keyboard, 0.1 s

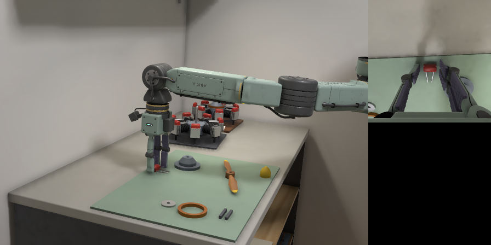R -59 414 1192, 0 100 0, 42 0 91, 45. Base. Camera 442, 1 24 97, 100 -5 0

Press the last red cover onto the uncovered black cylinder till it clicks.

-
